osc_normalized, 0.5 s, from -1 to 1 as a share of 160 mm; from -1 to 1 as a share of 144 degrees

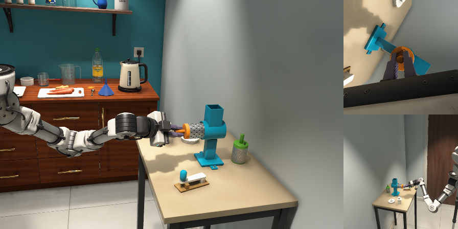R 798 -125 968, 94 12 -31, 16 66 74, 13. Base. Camera 278 -955 1417, 47 80 -37, 87 -48 7

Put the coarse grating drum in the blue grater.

[0.069, -0.016, 0.000, 0.000, 0.000, 0.000, 0.98, 0.000, 0.000, 0.000]
